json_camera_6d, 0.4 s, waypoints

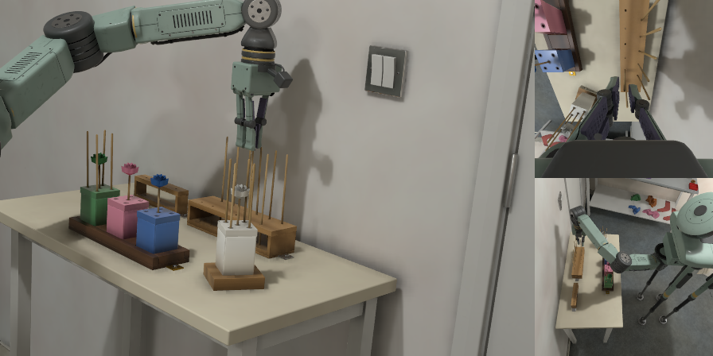R -31 -75 1607, -8 97 23, 72 -10 69, 15. Base. Camera 520, 8 -97 -23
{"arm": {"position": [-0.031, -0.075, 1.607], "rotation": [-0.693, -0.226, 0.684, 0.716, -0.105, 0.691], "gripper": 0.015}, "base": [0.000, 0.000, 0.000]}

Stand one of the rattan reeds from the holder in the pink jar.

{"arm": {"position": [-0.033, -0.043, 1.616], "rotation": [-0.694, -0.226, 0.684, 0.715, -0.104, 0.691], "gripper": 0.000}, "base": [0.000, 0.000, 0.000]}
